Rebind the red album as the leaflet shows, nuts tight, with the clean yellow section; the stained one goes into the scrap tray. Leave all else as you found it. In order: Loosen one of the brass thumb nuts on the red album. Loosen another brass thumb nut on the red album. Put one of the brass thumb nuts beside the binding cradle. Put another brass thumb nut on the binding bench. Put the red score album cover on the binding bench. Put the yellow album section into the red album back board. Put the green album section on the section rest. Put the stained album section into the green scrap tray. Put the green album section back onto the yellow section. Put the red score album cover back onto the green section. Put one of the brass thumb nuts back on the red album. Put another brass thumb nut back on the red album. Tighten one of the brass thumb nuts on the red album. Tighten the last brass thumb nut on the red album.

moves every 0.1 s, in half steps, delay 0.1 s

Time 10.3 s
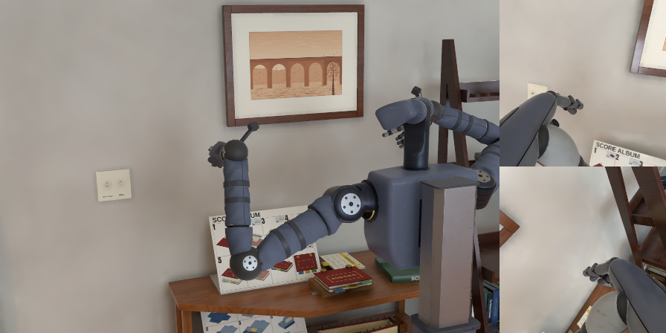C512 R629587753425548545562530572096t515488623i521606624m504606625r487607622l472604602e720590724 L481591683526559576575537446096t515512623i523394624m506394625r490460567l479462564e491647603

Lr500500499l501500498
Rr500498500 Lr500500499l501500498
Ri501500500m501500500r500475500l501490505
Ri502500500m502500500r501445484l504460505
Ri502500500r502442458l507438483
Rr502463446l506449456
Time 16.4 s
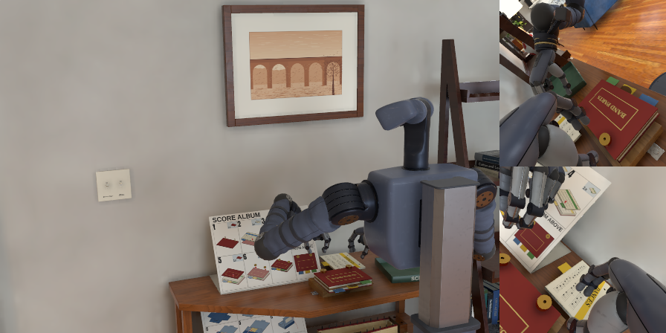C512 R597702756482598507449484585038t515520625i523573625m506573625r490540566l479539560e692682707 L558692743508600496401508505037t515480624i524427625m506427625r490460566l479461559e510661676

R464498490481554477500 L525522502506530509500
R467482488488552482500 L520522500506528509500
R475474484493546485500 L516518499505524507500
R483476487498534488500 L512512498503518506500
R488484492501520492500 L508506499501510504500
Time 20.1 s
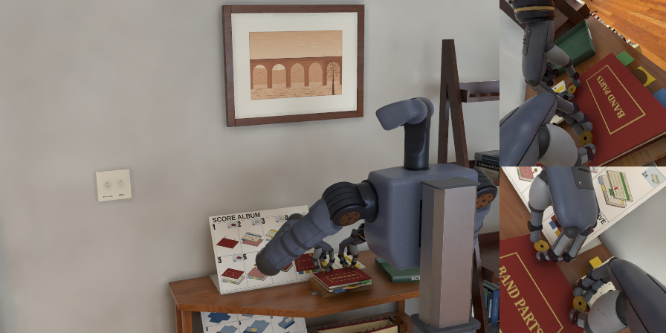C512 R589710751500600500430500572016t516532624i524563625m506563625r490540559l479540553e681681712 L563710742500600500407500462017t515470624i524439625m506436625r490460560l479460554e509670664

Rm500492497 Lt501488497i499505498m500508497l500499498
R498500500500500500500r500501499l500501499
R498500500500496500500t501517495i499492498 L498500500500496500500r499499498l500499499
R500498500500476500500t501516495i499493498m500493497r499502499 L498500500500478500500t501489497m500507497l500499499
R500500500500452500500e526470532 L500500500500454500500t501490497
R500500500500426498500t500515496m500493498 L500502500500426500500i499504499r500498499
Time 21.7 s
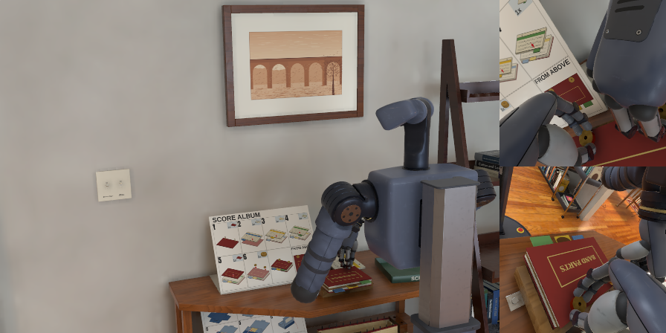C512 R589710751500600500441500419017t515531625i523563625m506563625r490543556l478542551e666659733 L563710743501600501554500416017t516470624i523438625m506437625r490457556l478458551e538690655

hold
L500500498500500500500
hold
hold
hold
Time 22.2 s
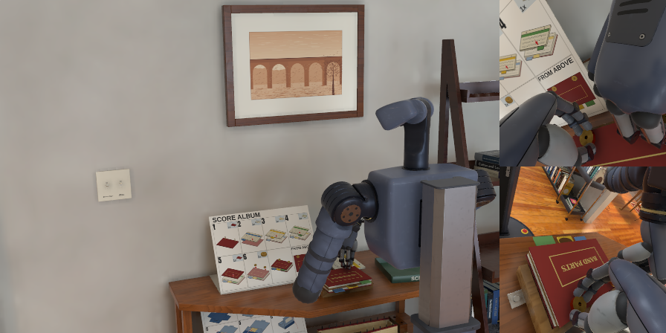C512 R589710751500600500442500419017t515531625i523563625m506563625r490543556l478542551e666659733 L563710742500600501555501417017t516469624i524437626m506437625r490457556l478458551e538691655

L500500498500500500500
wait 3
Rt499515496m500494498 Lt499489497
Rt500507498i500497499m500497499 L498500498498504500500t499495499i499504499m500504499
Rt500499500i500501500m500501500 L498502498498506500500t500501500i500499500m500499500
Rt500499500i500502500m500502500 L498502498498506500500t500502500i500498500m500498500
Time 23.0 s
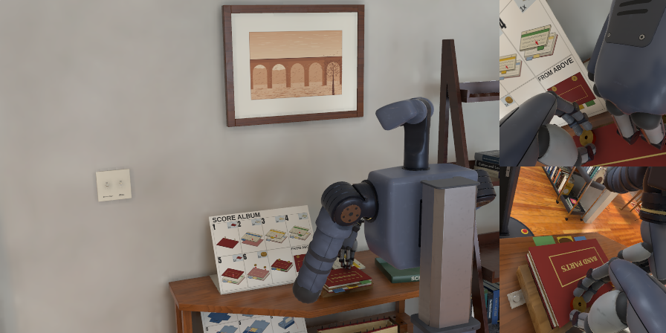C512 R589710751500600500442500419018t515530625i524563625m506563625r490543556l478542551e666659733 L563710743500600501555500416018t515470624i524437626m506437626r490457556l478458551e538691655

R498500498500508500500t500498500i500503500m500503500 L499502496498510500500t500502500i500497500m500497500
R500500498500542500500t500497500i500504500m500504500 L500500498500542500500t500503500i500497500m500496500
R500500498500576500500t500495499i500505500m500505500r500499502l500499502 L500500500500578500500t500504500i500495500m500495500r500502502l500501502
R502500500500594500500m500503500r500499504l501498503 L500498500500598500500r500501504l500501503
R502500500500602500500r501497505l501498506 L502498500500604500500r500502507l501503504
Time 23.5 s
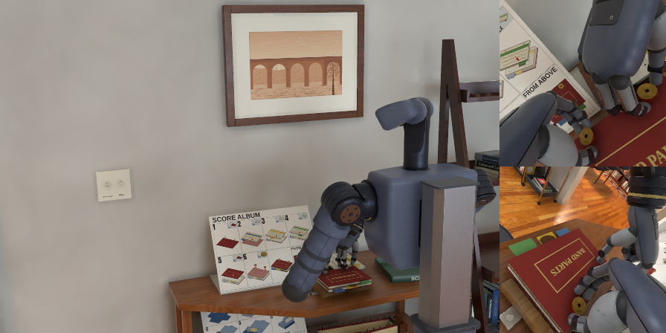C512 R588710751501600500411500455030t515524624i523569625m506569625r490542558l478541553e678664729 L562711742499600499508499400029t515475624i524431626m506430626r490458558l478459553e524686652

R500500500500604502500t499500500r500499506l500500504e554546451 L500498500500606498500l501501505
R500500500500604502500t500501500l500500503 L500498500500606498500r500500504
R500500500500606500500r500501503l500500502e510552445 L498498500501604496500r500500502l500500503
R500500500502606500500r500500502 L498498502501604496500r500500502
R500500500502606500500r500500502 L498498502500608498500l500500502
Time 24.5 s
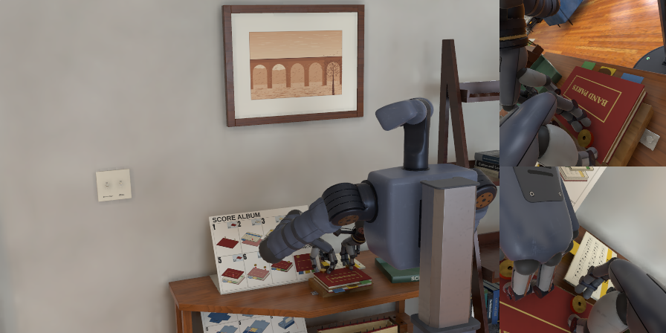C512 R588710751498600499484500599031t515524624i523569625m507569625r490540566l479539559e669686705 L562711742500600500403500523030t515476624i524431626m506430626r490460566l478461560e512664676

hold
Lt500501500
R500502500500500498500t500501500i500499500m500499500l501500500 Lt500499500i500503500m500502500
Rt500504500i500495500m500496500 Lt500496500i500506500m500505500
Rm500496500 Li500506500m500505500
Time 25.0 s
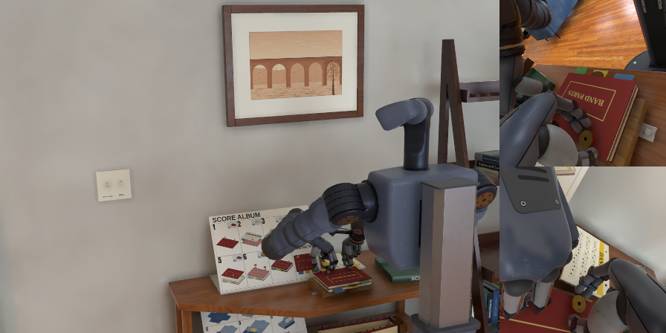C512 R588710751500600500492500600029t515524624i523569625m507569625r490540566l479539560e665687704 L562710742500600500405500530029t515475624i524432626m506431626r490460566l478461560e514663680

R500500500500498500500t500504500i500495500m500495500 L500500500500498500500t500496501i500507500m500505500
Rt500503500i500495500m500495500 Lt499496501i500506500m500505500
R500500500500496500500t500503500i500495500m500495500e505496507 L500500500500496500500t499501500m501505500
R500500498500496500500t500501500i500499500m500499500e507496507 L500500500500496500500t500497499i499503499m500501499
R500500498500492500500t500505499i499498499m499498499r500500499l500500499 L500500500500492500500t500491497i499505498m500502498r500500499l501500499
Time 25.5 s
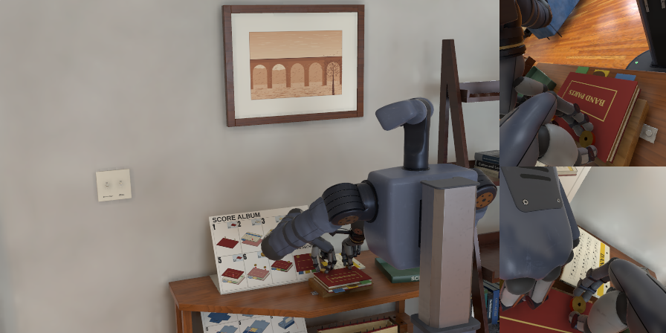C512 R588710751500600500490500599020t515528624i524563626m507564626r490541566l479539560e665687704 L563710742500600500404500528020t515473625i524439626m506437626r490460566l478461560e514663679

R500500498500484500500t501510497i499495498m499496497r500500497l500500497 L498500500500484500500t501486497i499506498m500504498r500500497l501500497
R502500498500466500500t501511497i499494498m499494497l501500497 L500500500500466500500t501485496i499507498m500506498
R502500500500444500500t500507498i500495498m500496498r500500497 L500500500500444500500i498507498r500500497l501500497
R500498500500420500500t499505499r500500497l501501497 L500500500500420500500r500500497l500500498
R500498500500402500500t499507498 L500500500500402500500t502489497l500500498
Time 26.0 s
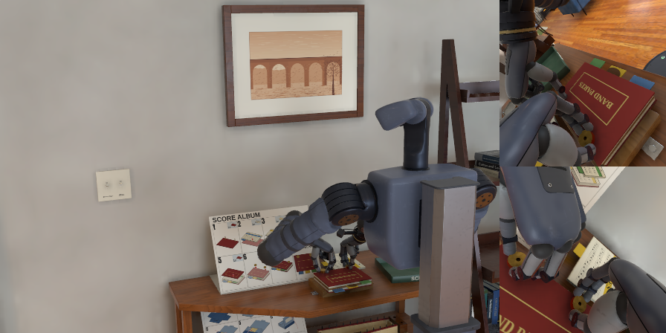C512 R588711751501600500450500586018t516530624i524563625m506563625r490540562l479539556e676684709 L562711742500600500401500485017t515470624i524439626m506436625r490460562l479461556e509666669

R500500500498394500500t499508498i499495499m500495499r500500497l500500498 L500500500500396500500r500500497l500500498e482528424
R500500500498394502500t500509498r500501497l500500498 L500500500500394500500t502488497i499508497m499507497l500499498
R500498500498396502500l500500498 L498500498500396500500r500499497l500499498
R500498500498398502500m500495498r500501497l500501498 L498500498502398500500m500507497l500499498
R500500500498398500500 L500500498500398500500l500499498e556556475
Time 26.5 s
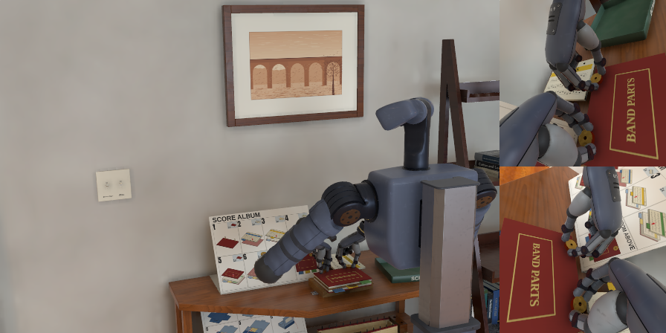C512 R589711751501600500400501506018t516530624i524562625m506563625r490541558l479540552e686669724 L563711742500600500457500410016t515470624i525439626m506436625r490460558l479459553e510675654

R500500500498398500500 L500500498500398502500r500499499
R500500500498396502500t499510497r499501499l500501499 L498500498498394502500
R500500498500392502500 L498500498498392500500
R500498498500408500500 L500500498498406502500r499499499
R498498498500450500500 L499500496498448502500
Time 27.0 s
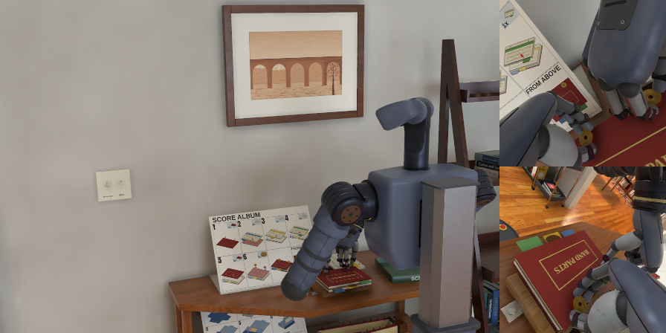C512 R589711751500600500431500427018t515530624i524562625m506563625r490542556l478541551e673662732 L563710743501600501542500409017t516470624i525439626m506436625r490459557l478459551e529687654

R498498498500484500500
Lt501490497r500499499
Lt500488497
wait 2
R497498496
hold
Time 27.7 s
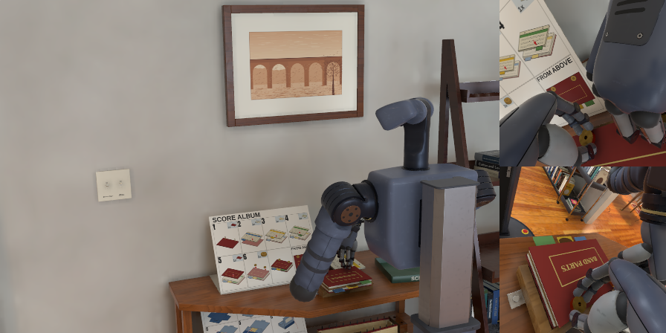C512 R589710751500600500442500419018t515530624i524562625m506563625r490542556l478541551e666659733 L563710742500600500554500416017t516470625i525439626m506436625r490457556l478459551e536690656

hold
L500500498500500500500
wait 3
Rt499507498i499497499m500498499r500501500 Lt500492497i498506498m500505498
Rt500502500i500499500m500499500r500501500 L497500496498502500500t500498500i499502500m500501500
R498498498500502500500t500499500i500501500m500501500r500499500 L497500496498504500500t500501500i500499500m500499500
R498498498500508500500t500498500i500502500m500502500r500499500 L498500498498510500500t500502500i500498500m500498500
R498500498500540500500t500497500i500504500m500504500 L500502498500542500500t500503500i500497500m500497500
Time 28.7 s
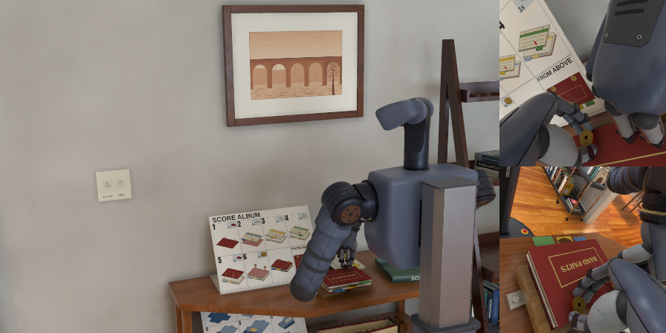C512 R588710751500600500441500419021t516527624i524563625m506563625r490542556l478541551e667659733 L563710742500600500553500415020t516471625i525437626m507435626r490457556l478459551e535689656

R500500498500576500500t500497500i500505500m500505500 L500502498500578500500t500504500i500495500m500496500r500500501
R502500500500596500500 L500500498500598500500t499505500i499493500m500496500r500503503l501502503
R502500500500602500500 L502498500500604500500t499503500i499495500r500502506l500502505
R500500500500602500500i500502500m500501500r500500503l500500502e558536461 L502498500500604500500i499498500r500501504
R500500500500602502500m500501500r500499504l500499503 L500500500500604498500i500500499r500500503
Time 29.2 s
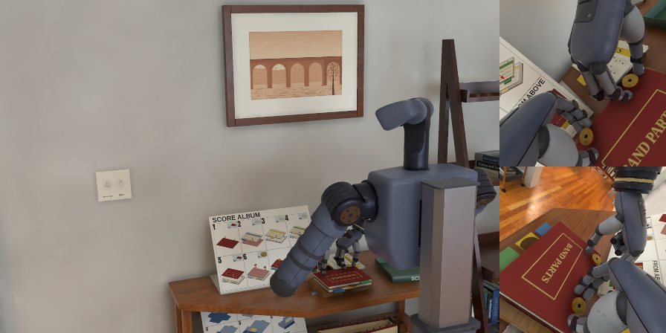C512 R588710751501600500401501483029t516524624i524568625m506568625r490542556l478541551e684668725 L563711742499600500479500402031t516477625i524430626m507430625r490460560l478461555e514679653

R500500500502602500500t499500500r500497504l501498506 L498500500499604496500r500500502l501500502
R500500500502604500500r500499506e489552449 L498498500500604498500r500500502
R500500500502606500500l500500503 L498498500500606498500r500500502l501500502
R500502500500608500500l500500502 L500498500499610496500r500500502l500500502
R500500502500610500500r500500502l500500502 L502498502499612496500r500500502
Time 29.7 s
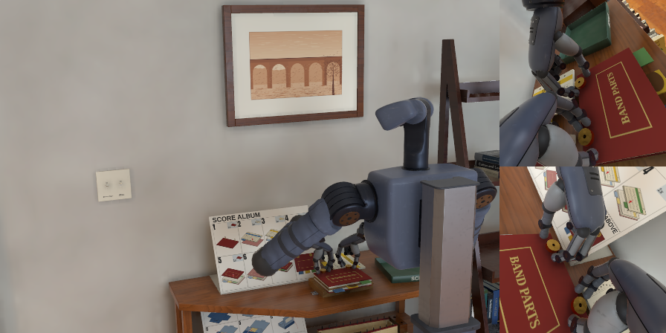C512 R588710751500600500424500565030t515524624i524569625m506569625r490540564l479539557e683678715 L562711742498600500412498453031t515477625i524430625m507430625r490460563l479461558e506668662

R500502500502612498500m500501500 L502498502500612498500r500500502l500500501
R500500500501584496500r500500501 L502496502500584498500
R500500498501538496500 L502496502500538498500
L500498500500510498500
R502500498500500498500
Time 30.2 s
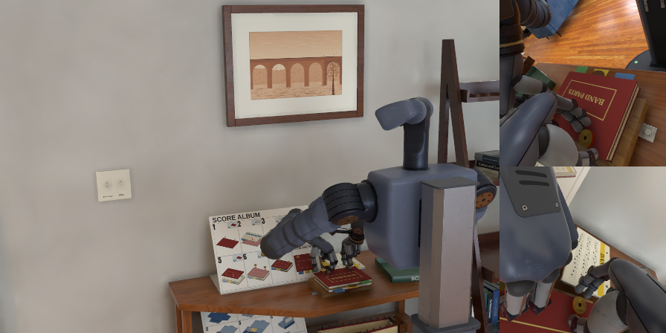C512 R588710751499600500492500600031t515524624i524569625m506570625r490540566l478539559e665687704 L562711742500600500404500529031t515477625i524430625m507430625r490460566l479461559e514662680

hold
hold
hold
L502498500
R502502502
hold
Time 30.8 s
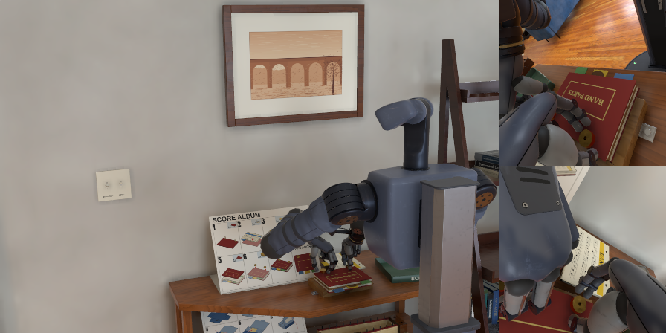C512 R588710751500600500492500600031t515524624i524569625m506570625r490540566l478539559e665686705 L562710742500600500405500530031t515477625i524430625m507430625r490460566l479461559e514662680

hold
Rt500501500 Lt500498500m500501500
Rt500505500i500495500m500496500 Lt500494500i500504500m500505500
hold
R500500500500498500500t500505500i500495500m500496500 L500500500500498500500t499494500i499504500m500505500
Rt500504500i500495500m500496500 Lt499499500i499504500m500505500
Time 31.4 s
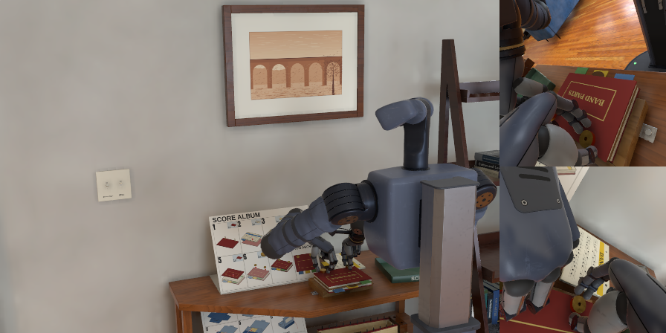C512 R588710751500600500492500600024t515528624i524566625m506567625r490540566l478539559e665687705 L563710742500600500405500530024t516473625i524433625m507434625r490460566l479461559e514662680

R500500500500496500500t500499500i500495500m500496500 L500500500500496500500i500504500m500505500
R500500500500494500500t500499500i500499500m500496501 L500500500500494500500i500504500m500500499
R500500500500490500500t500503499i499498499m501500500e514496510 L500500500500490500500i500504500
R500500498500482500500t501509498i499496499m500499499r500500499l501500499 L500500500500480500500i500505500
R500500498500460500500t501513497i499494498m500497498r500500497l501500497 L500500500500460500500t500494499i500501500m500504500
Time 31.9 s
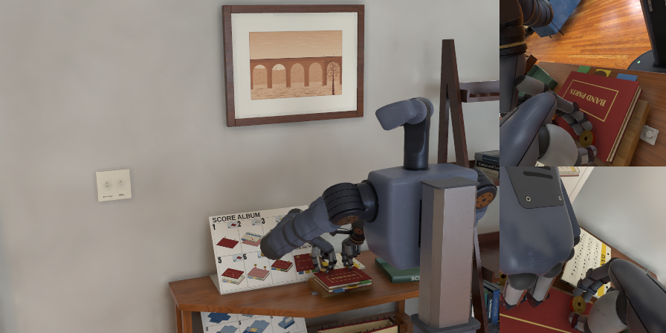C512 R588710751500600500487500599020t515528625i524563626m506563626r490540566l478539559e667686706 L562710742500600500403500525020t515472625i524438625m507436625r490460566l479461559e513662679

R500500500500436500500t500509498 L500500500500438500500t501489497i499502499m499506499r500500498l500500498
R500500500500414500500r500500497 L500502498500414502500t502486496i499504498m499506498r500500497l501500497
R500500500498398502500t501509498r500500497l500500498 L500502498500398500500t502489497i499504498
R500500500498394502500t501511497i499494498m500496498l501500498 L500500500500394500500t502489497i499505498m500506498r500500497l501499497e486530425
R500500500498394502500t502512497m500495498r500500497l501501498 L500500500500396500500t502488497i499506498m500507498r500500497e516550434
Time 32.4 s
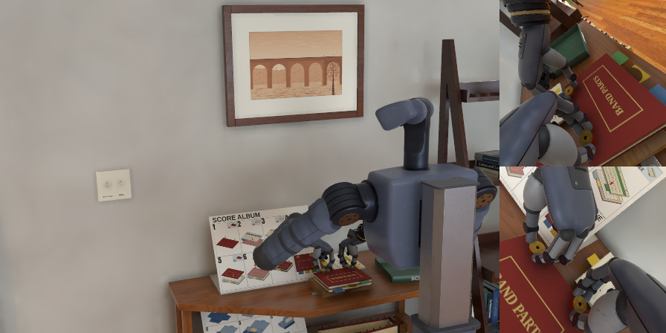C512 R588711751501600500429500571018t515530624i524562625m506563625r490540562l479540556e681680713 L562710742500600500408499461017t514470624i524438625m506437625r490460563l479461557e507667664

R500500500498396502500r500501497l500501498 L500500498502398500500l500500498
R500500500500400502500l500500498 L500500498502398500500m500507497r500500497l500500498e548556461
R500500500500400500500t501512497r500501498l500500498 L500502500500398500500l500500498
R500500500498396500500 L500500500500396502500
R500500500498394500500 L500500500498392502500r500499498l500499498
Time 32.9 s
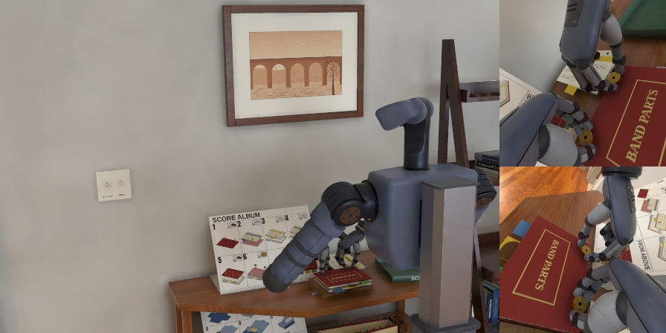C512 R589711751501600501404501472017t515530624i524562625m506563624r490541558l479540552e680664729 L563710742501600500489500401017t515470624i524438625m506437625r490460559l479460553e521684652

R500500500498392500500m500496499r500501499l500501499 L500502500498390502500
R498498498498418500500 L500500498498418502500
R498498498500462502500 L500500498498462502500r499499499l500499499
Rr499501499 Lt501490497m500506498
Lt501492498i499505499m500505499r500499499
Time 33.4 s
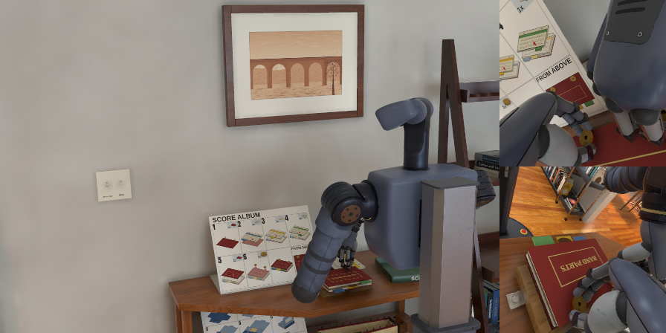C512 R588710751499600500442499419017t516530624i524562625m506563625r490542557l478541551e667659733 L563710742501600500554500416017t515470624i524438625m506438625r490459557l478459551e537690655

Rt500512497 Lm500505498
Rt500506498i500497499m500498499 Lt500496499i499502499m500503499
Rt500499500i500501500m500501500r501500500 Lt499500500i500500499m500500499
R500500498500502498500t500498500i500502500m500502500 L500500498500502500500t500501500i500498500m500498500
Rt500498500i500503500m500503500 Lt500503500i500497500m500497500r499500500
R500500500500526500500t500497500i500504500m500504500e526504499 L500500498500526500500t500504500i500496500m500496500
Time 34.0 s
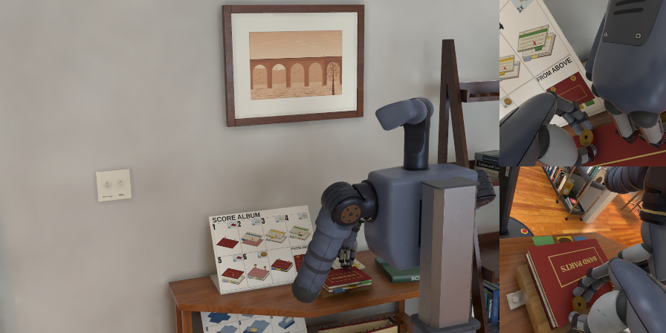C512 R588710751500600500441500419021t515527625i524564625m506564625r491542556l478541551e667659733 L562710742500600500553500415021t515472625i525436625m507435625r490458556l478458551e537690656

R500500500500564500500t500496500i500505500m500505500r500498502l500499501 L500500500500564500500t500505500i500495500m500495500r500502502l500501502
R502500500500590500500r499499504l500499503 L500500500500590500500t500503500r500502506l501502505e407462479
R502500500500600502500l500499503 L500498498500602498500i499498500l500501504
R500500500500602502500r500499506l501499506e566536463 L500498498500604498500l501502503
R500500500500602500500r500499505 L498498500502602498500r500500502l501502503
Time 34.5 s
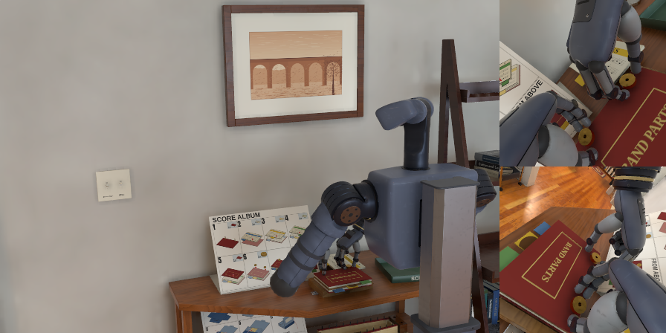C512 R588711751500600500401500485031t515523625i524569625m506570625r490541561l478540555e684665727 L563711742499600499477499403030t515476625i524431625m507430625r490460562l478460555e516680652

R500500500500602500500r500500505l500500503 L498498500502602498500r500500502
R500500500502602500500r500500502l500500502e501548453 L498498502500602498500r500500502l500500502
R498500500502604500500 L500498502500604498500r500500502e488462555
R498500500502608500500r500500501 L500498502500608498500r500500502l500500501
R500500502502610500500 L500498500500610498500l500500501
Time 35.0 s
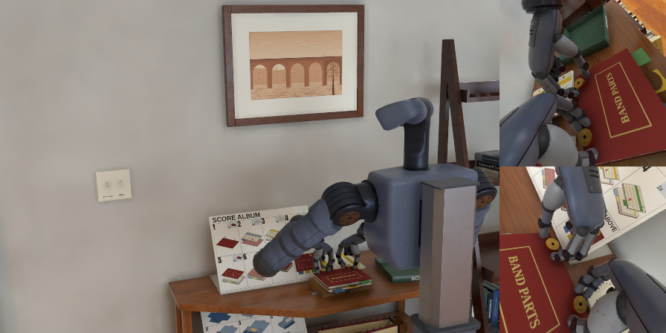C512 R588711751500600499425500566031t515523625i524569625m506570625r490540566l479539559e685675718 L562711742499600500411499455031t515476625i523431625m507430625r490460565l479461558e507669661

R500498502502612500500 L500498502500610498500
R500500500502598498500 L500498502498598498500l500499501
R500500498502556498500 L502496500498556498500
hold
L502500498500502500500
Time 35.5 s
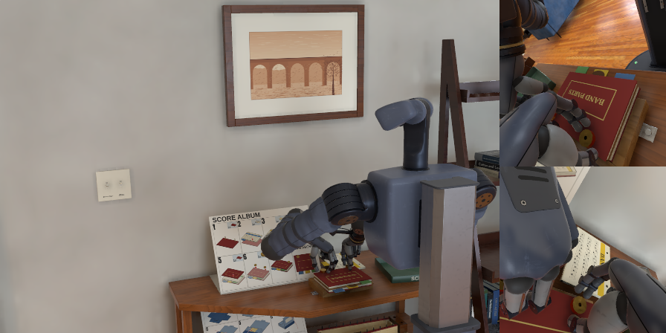C512 R588710751499600500492500600031t515523625i524569625m506570625r490540566l479539559e667685707 L562710742500600500405500530031t515476625i523431625m507430625r490460566l478461560e514663679

R500500500500500498500 L500500500
R500500500
Rt500506499i500496500m500496500 Lt500494500i500504500m500505500
Rt500506499
Rt500505500i500496500m500496500 Lt500494500i500504500m500505500
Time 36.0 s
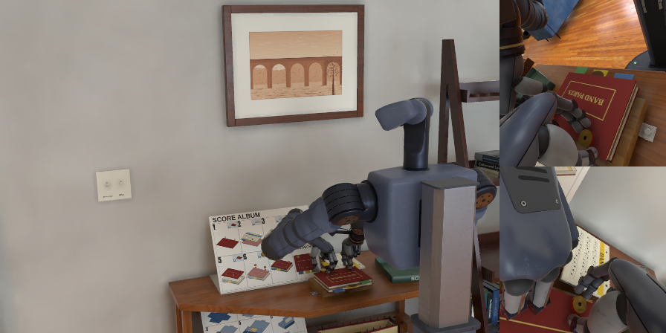C512 R588710751500600500492500600026t515526624i524567625m506568625r490540566l479539559e666685707 L562711742500600500405500530026t515473625i523433625m507433625r490460566l478461560e514663679

Rt500503500i500496500m500496500 L502500500500498500500t500498500i500504500m500505500
R500500500500498500500t500503500i500496500m500496500 Lt500500499i500504500m500505500
R500500500500496500500t500499500i500495500m500501500 L500500500500496500500i500504500m500500499
R502500500500494500500t500502500i499499500m500499500 L500500500500494500500i500505500m500499499
R500500500500488500500t500507498i499498499m500497499r500500498l500500499 L500500500500488500500t500497500i500501500m500503499
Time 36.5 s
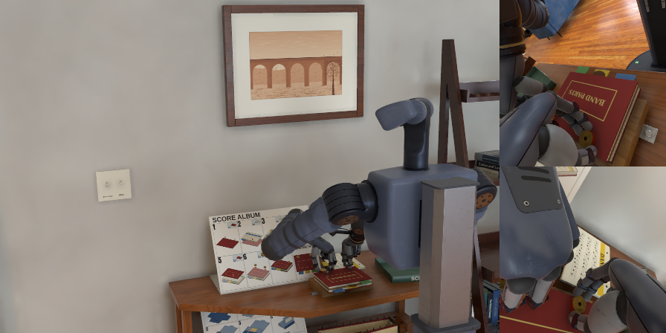C512 R588710751500600500489500599021t515528624i524563626m506565625r490540566l479539559e667685707 L563711742500600500404500527021t515473624i524438626m507436625r490460566l478461560e514663679

R500500500500476500500t500508498r500500497l501500497e525492514 L498498500500476500500t500492499i499502499m500506499r500499499l501500499
R500500500500454500500r500500497 L498498500500454500500t501490498i499502499r500500497l501500497
R500500500500432500500t500507498i499497499m500497499r500500497l501501497 L500500500500432502500i499504499m499506498
R500500500500410500500t500508498i499496499m500497499r500500497 L500500500500412502500t501491498r500500497l501500497
R500500500500396500500t500510497m500496498r500500497l500500498 L498500500500398500500i499505498m499507497r500500497l501500498
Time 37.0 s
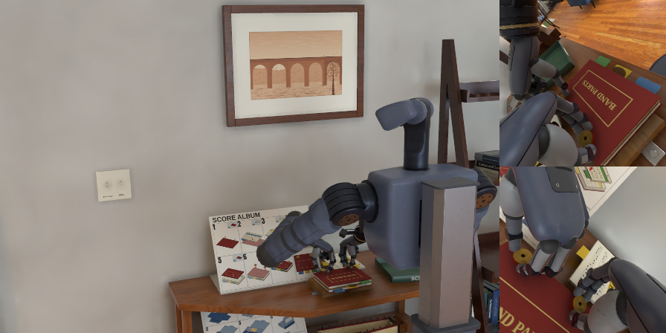C512 R588711751500600500450500586018t516530624i523563625m506564625r490540562l479540556e675683711 L563710742499600500401499485018t515471624i523438626m506437626r490460563l479461557e510666671

R500500500498394500500i500495498r500500497l500500498 L500500498500394498500t501489497l501500498
R500500500498396502500l500500498 L500500498502396500500i499506498m500508497r500500497l500500498e518550434
R500500500498398502500r500501497l500501498 L498500498502398500500t502489497l500500498
R500498500498398502500i499496499l500501498e491444550 L498500498500398500500r500499497l500500498e557558465
R498500500498400502500 L500500500500398502500l500499498
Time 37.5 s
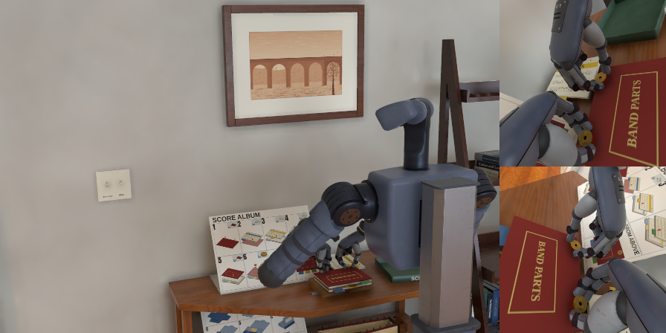C512 R589711751501600501400501497017t516531624i524563625m506563624r490541558l479541552e686665727 L563710742501600500465500406017t515470624i524438625m506437626r490460559l479461553e514679652

R498500500498400500500r500501499l500501499 L500500500500398502500
R498498500498396500500 L498500498498396500500
R498500498498392500500 L498500498498394500500r500499499l500499499
R498498498498422500500t499510498r499501499 L500500498498422502500
R498498498500466500500 L499500496498466502500
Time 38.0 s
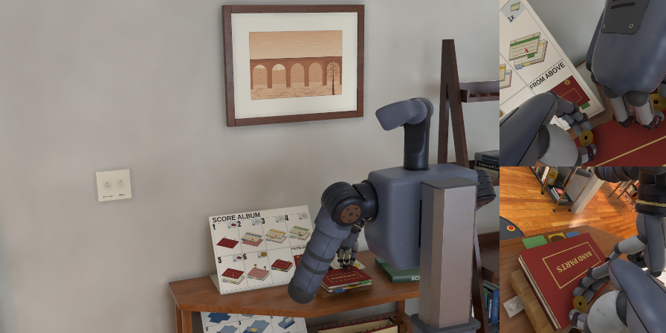C512 R589711751500600500439500421017t516531624i524563625m506563624r490542557l478542551e668658734 L562711743501600501551500414017t516470624i524438625m506438625r490459557l478459551e537691654

Lt501490497r499499499l500499499
L500500498498500502500
Lt500490497r500498499
Rt498509497m500497499 Lt500491497i499506498m500507497r500499500
Rt499504499i500498500m500499500 Lt500496499i500502499m500503499
Rt500499500i500501500m500501500 Lt501500500i500499500m500499500r500501500
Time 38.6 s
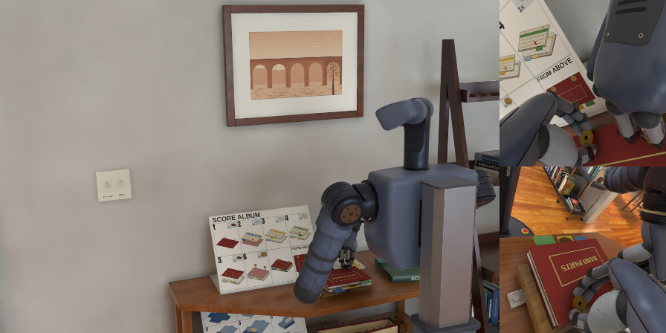C512 R589710751500600500442500419018t516530624i524563625m506563625r490542556l478542551e667657734 L562710743500600500554500416018t516471624i524438625m507438625r490457556l478458550e539691655

R500500498500502500500t500498500i500502500m500502500 L499500496500502500500t500501500i500498500m500498500
R500500498500504500500t500497500i500503500m500503500 L500500498500504500500t500503500i500497500m500497500
R500500498500530500500t500497500i500504500m500504500 L500500498498530500500t500504500i500496500m500496500
R500500500500566500500 L500500500498568500500t499504500i500494500m500495500r500501504l500501503
R502500500500590500500e582522481 L502500500500592500500i500496500m500496500e407464479
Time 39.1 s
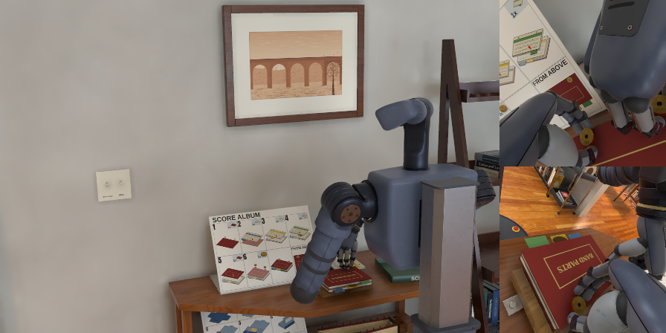C512 R588711751500600500429500429026t516526624i524567625m506567625r490542556l478542551e670658734 L562711742500600499539500408026t516475624i524433625m507433626r490458556l478458551e536690654

R500500500500600500500t499498500i500501500m500501500r500500503l501498502 L502498498500602498500r500501507l501502506
R500500498500602502500i500502500m500501500r500499504l500499503e565530468 L500498498500602498500l501501503
R500500498500600502500m500501501r500500505l500498505 L500500500502600498500l500500502
R500500500500598502500m500501501r500500504 L500500502502598498500r500500502l500500502
R500498500500598502500r500500503 L498498502500598498500r500500502
